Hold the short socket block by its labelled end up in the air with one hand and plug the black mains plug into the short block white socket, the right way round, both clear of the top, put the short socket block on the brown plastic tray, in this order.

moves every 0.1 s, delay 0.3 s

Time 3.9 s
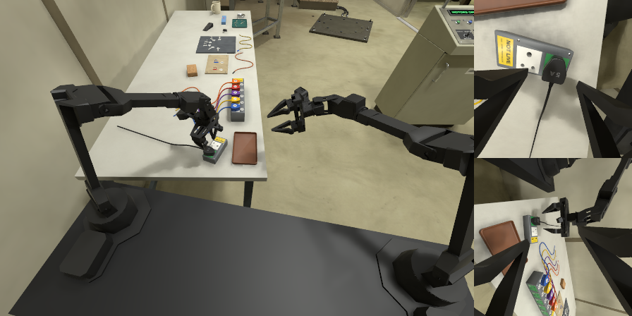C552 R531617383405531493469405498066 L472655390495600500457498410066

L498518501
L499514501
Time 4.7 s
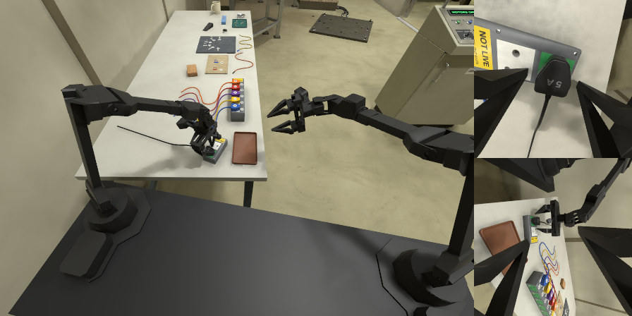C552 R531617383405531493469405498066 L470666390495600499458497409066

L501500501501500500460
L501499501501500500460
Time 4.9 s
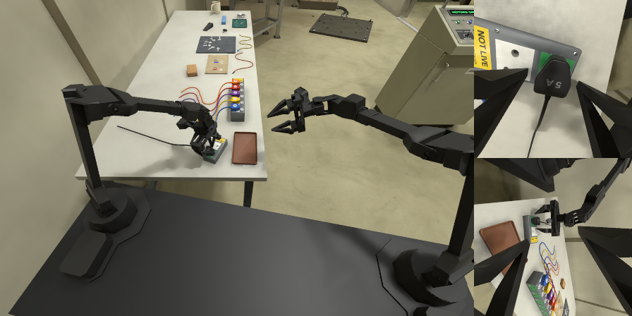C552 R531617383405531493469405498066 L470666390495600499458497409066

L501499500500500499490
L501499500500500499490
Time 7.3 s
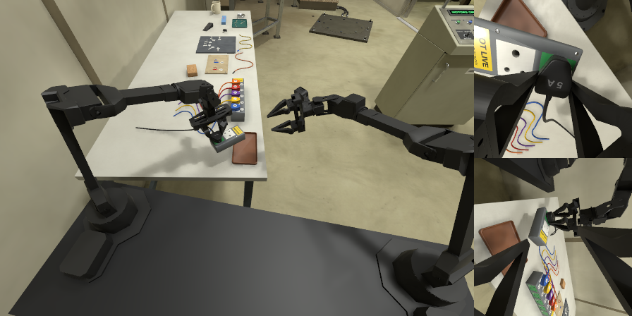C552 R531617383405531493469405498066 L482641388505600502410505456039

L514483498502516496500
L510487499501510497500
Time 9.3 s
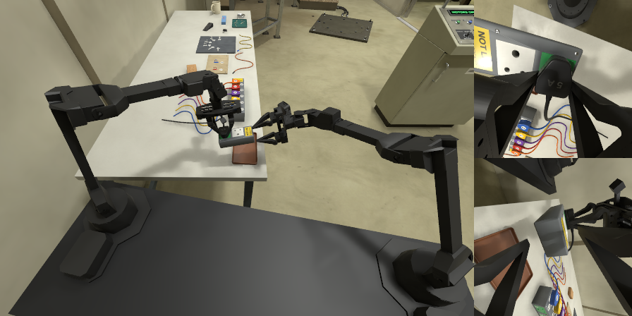C552 R518631383404527490472404503066 L490633386511599500401511496039

R484493500
hold
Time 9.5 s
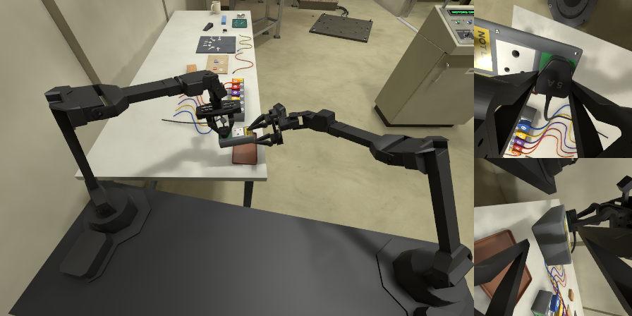C552 R514633383404527490472404504066 L490633386511599500401511496039

hold
R496488502
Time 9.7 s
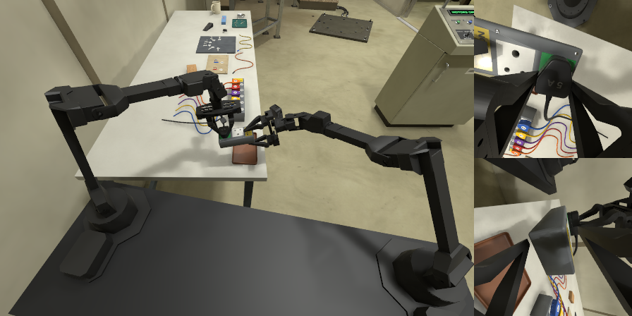C552 R511634383404527490472404504066 L490633386511599500401511496039

hold
R497486502502500502460
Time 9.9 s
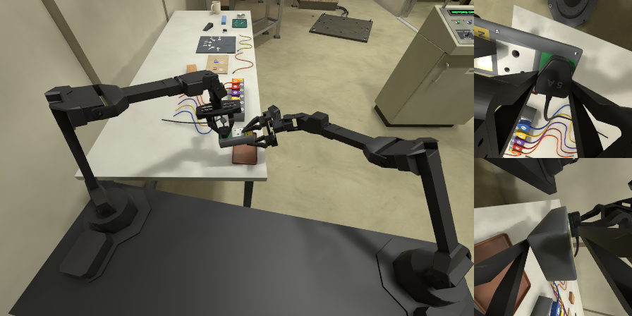C552 R510634382404527490472404504066 L490633386511599500401511496039

R497478501504500503460
R498469500505500503460
R498469500506500503490
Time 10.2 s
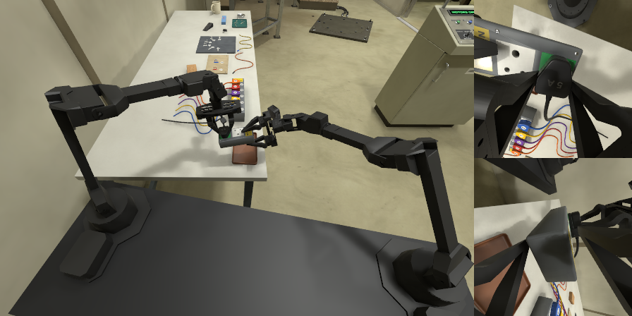C552 R509634382404527490472404504066 L490633386511599501401511496039

R498469499506500503490
R498469499506500503490
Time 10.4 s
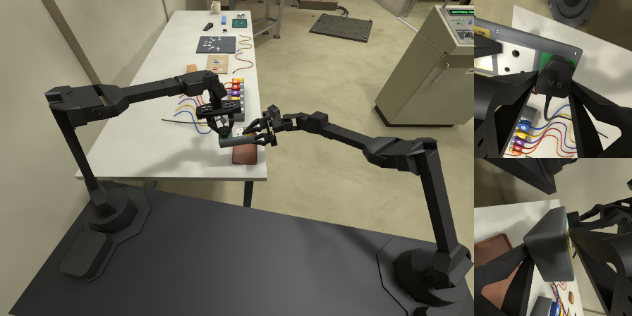C552 R509633383404527490473404504037 L490633387511599500401511496039

hold
hold
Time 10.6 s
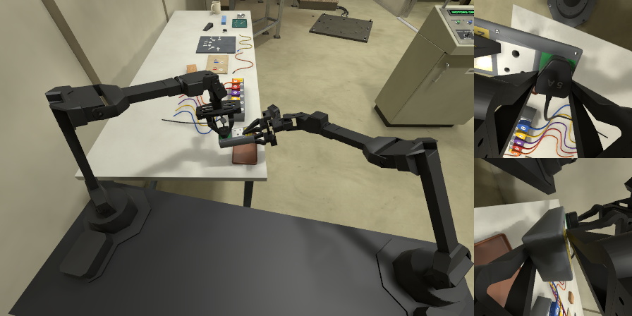C552 R509633383404527490473404504036 L490633387511599500401511496039

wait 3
R502487502503501500500 L503485501502500496500
R506503504500502498500 L503479502503500495500
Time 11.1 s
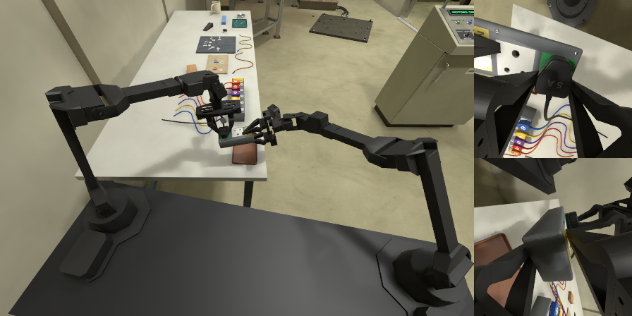C552 R509633383404527490473404503036 L490634387511599501401511496039

R508515505499502495500 L503475503504499494500
R511525505497503493500 L503472503505499493500
R512533506497503492500 L503469504505499492500
R514539506496503490500 L503466504
R514544506495503490500 L503465503505499492500
R514547506495503489500 L503463503
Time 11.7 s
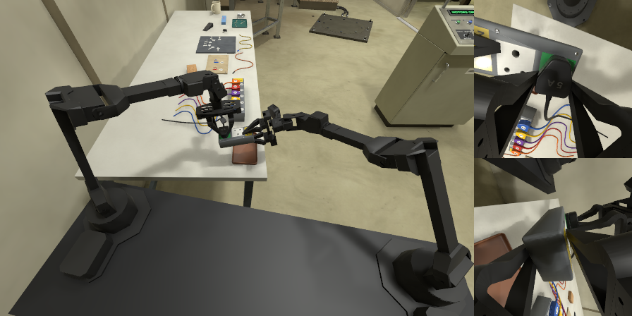C552 R509633383404527490473404503036 L490634387511599501401511496039

R515547507
R515546507495503490500 L503463503506498492500
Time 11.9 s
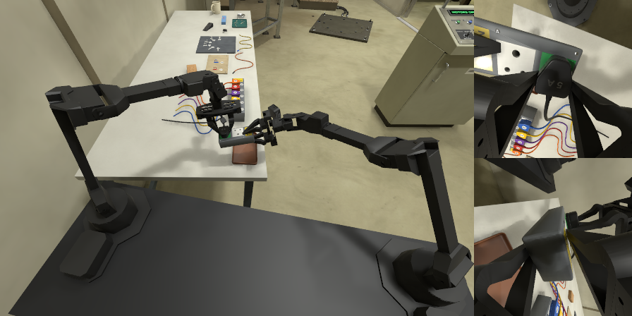C552 R509634383404527491472404504036 L490633387511599501401511496039

hold
hold
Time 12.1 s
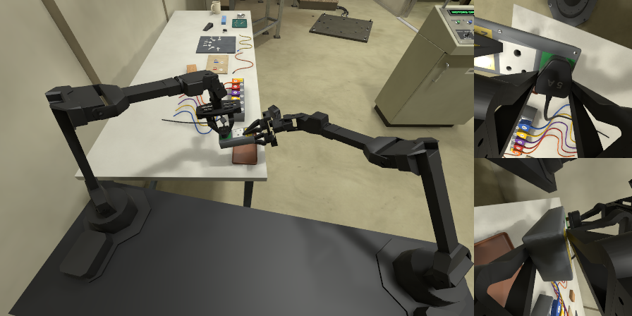C552 R510636383405529491470405505036 L490633387511599501401511496039

hold
hold
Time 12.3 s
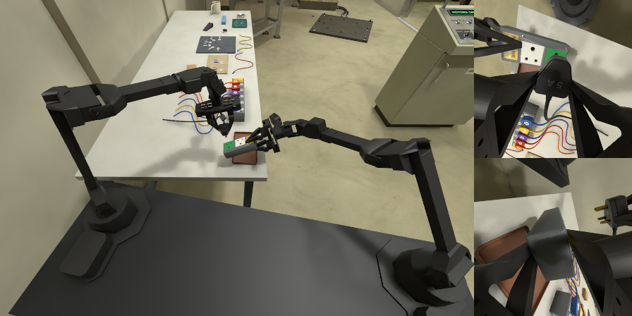C552 R513647384407536491463408509035 L490630387514599502401514495039

hold
R498487502502500502500 L504486503502500496500
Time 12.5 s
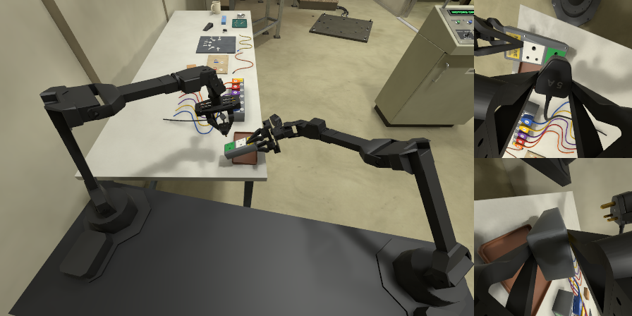C552 R513648384407537491463408510035 L490630387514599503401514495039

R496480502503499504500 L507493504501500496500
R494472502505499507500 L512496505501500495500
R492465502506498509500 L515500506500501494500
R491462502506498510500 L519502506499501493500
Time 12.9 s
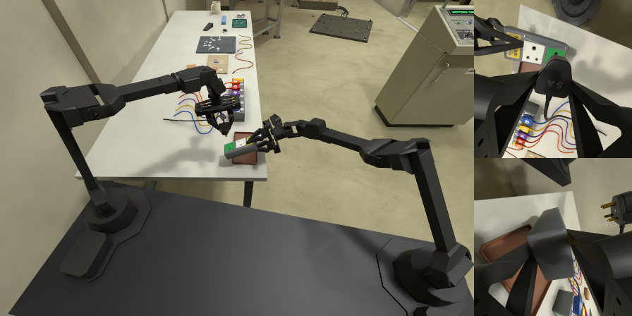C552 R513648384407537491463408510035 L490630387514599503401514495039

R490461501506498510500 L521502505499501492500
R491465501505498510500 L521502505499501492500
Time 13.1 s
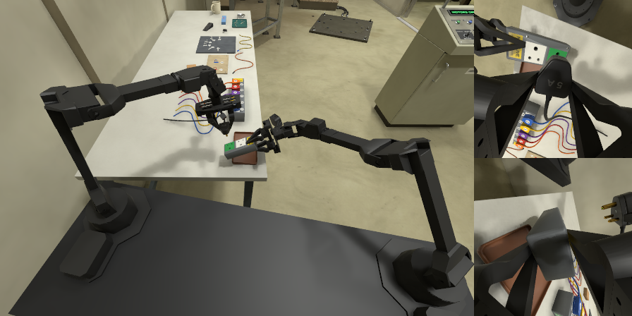C552 R513647384407536491463407509035 L491629388516599503401516495039

R492469501 L520501505500501493500
L516499505500501494500
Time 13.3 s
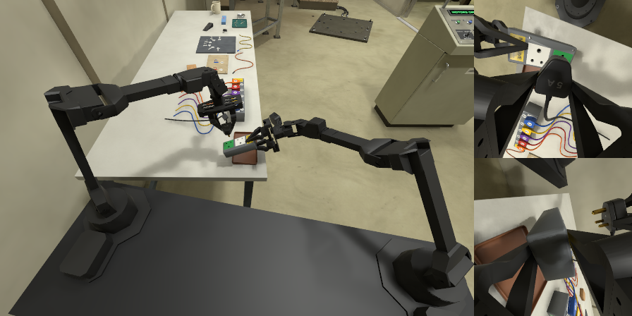C552 R512645384406533491467406507035 L493631388518598501402518495039

L513497505
L509495504501501496500
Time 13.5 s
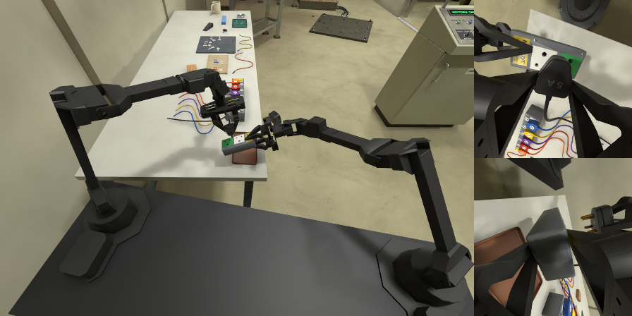C552 R511642384405529491470405505035 L496632388521598500402521495039

hold
hold
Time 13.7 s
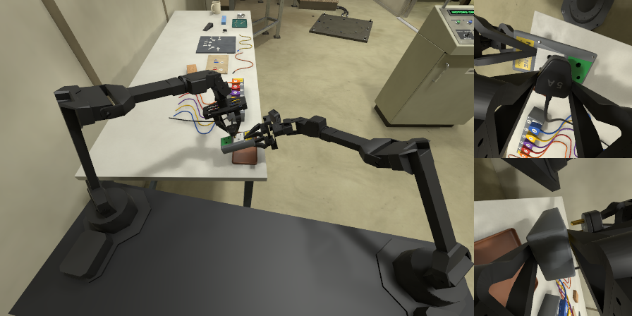C552 R511640385404527491472404505035 L498633389523597499403523496039

hold
hold
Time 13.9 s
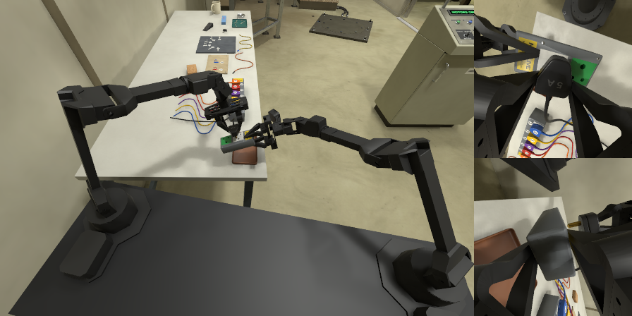C552 R511640385404527491472404505034 L499634389524597499403524496039

L503490502502500497500
L502487501502500495500
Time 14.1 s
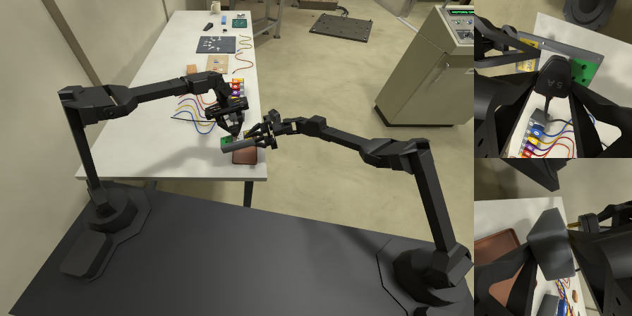C552 R511640385404527491472404505034 L500634389525597499403524496039

L503485500502500494500
L502484500503500494500
L502482500
L501481500503500495500
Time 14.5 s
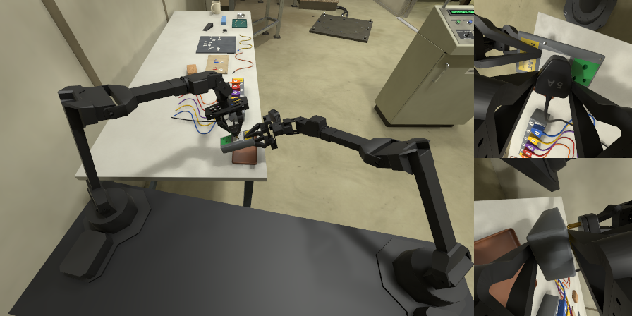C552 R511640385404527491472404505034 L500634389525597499403525496039

L501480500
hold
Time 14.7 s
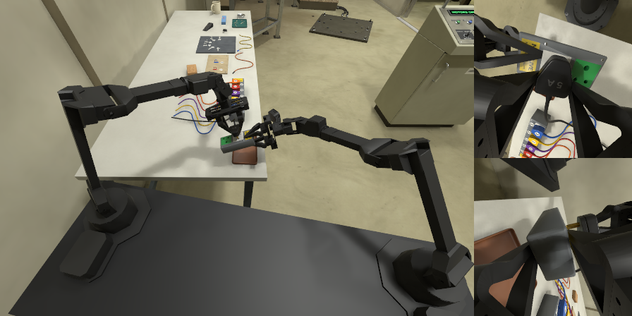C552 R511640385404527490472404505034 L501634389526596498404526496039

L500481500
L501489501502500497500
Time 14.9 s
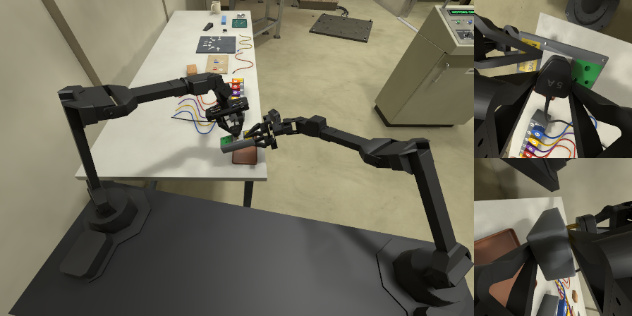C552 R511640385404527490472404504034 L501635389527596499404527496039

L501497501501500498500
L503501500
L504505499500500499500
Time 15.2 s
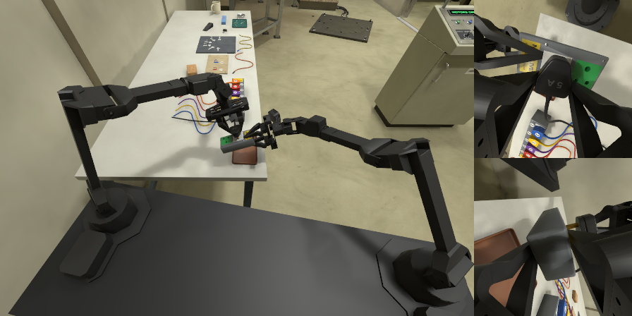C552 R511640385404527490472404504034 L501635389527596498404527496039

L505507499500501499500
L506508498
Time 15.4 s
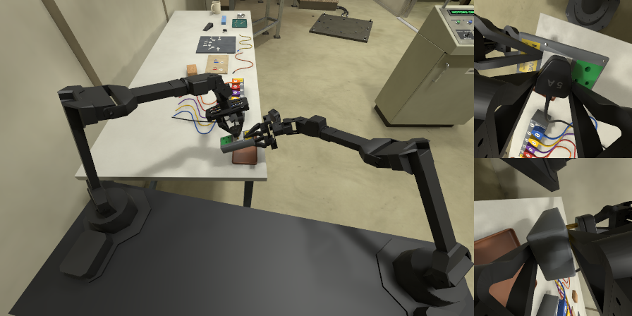C552 R511640385404527490472404504034 L501635389527596498404527496039

R497482500 L507507497
L506505497
